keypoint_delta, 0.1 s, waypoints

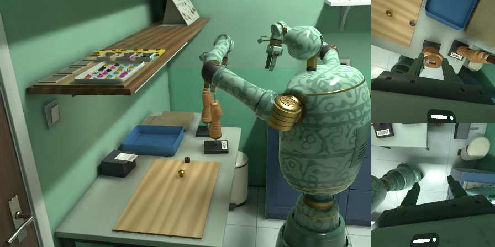R 434 521 2021, -23 97 -10, -8 9 99, 70. L 101 519 1696, -26 96 1, 6 0 100, 45. Base. Camera 843, -2 38 93, 100 5 0

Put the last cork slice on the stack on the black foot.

R500500499500500501500499501 L501511500501500496502501506 B500500500
